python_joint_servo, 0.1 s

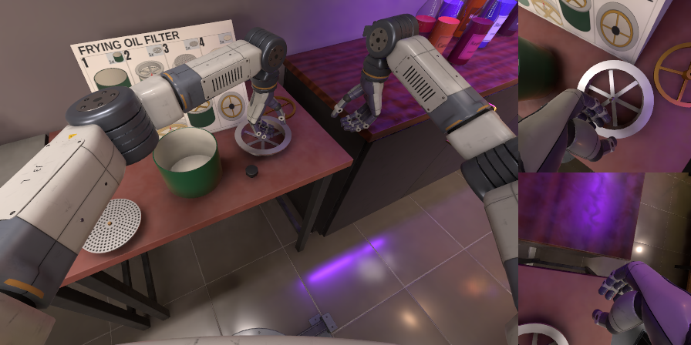R joints 71 32 -53 70 64 -105 118, 656 -224 111, 3 62 -79, 2 -79 -62, 24, tips 15 27 124, 21 67 125, 4 66 125, -12 67 122, -28 69 109. L joints 83 2 -80 52 78 -91 139, 656 -48 85, 3 -62 -79, -2 -79 62, 24, tips 15 -28 125, 21 -66 125, 4 -66 125, -12 -67 122, -28 -69 109. Torso joints 606. Base. Head 0 51. Camera 125 0 531, 62 0 -78, 0 -100 0
right.servo_j([1.232, 0.557, -0.921, 1.213, 1.121, -1.841, 2.059])
right.gripper.move(0.024)
right.move_thumb(0.015, 0.027, 0.124)
right.move_index(0.021, 0.067, 0.125)
right.move_middle(0.004, 0.066, 0.125)
right.move_ring(-0.012, 0.067, 0.122)
right.move_little(-0.028, 0.069, 0.109)
left.servo_j([1.449, 0.038, -1.399, 0.911, 1.355, -1.588, 2.428])
left.gripper.move(0.024)
left.move_thumb(0.015, -0.028, 0.125)
left.move_index(0.021, -0.066, 0.125)
left.move_middle(0.004, -0.066, 0.125)
left.move_ring(-0.012, -0.067, 0.122)
left.move_little(-0.028, -0.069, 0.109)
torso.move(0.606)
base.move(0.000, 0.000, 0.000)
head.move(0.001, 0.899)

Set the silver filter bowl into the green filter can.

right.servo_j([1.242, 0.416, -0.950, 1.110, 1.071, -1.802, 2.091])
right.move_thumb(0.015, 0.027, 0.125)
right.move_index(0.021, 0.066, 0.125)
right.move_ring(-0.012, 0.068, 0.122)
right.move_little(-0.027, 0.070, 0.109)
left.servo_j([1.437, 0.151, -1.377, 0.947, 1.348, -1.593, 2.356])
left.move_thumb(0.015, -0.027, 0.125)
left.move_little(-0.028, -0.070, 0.109)
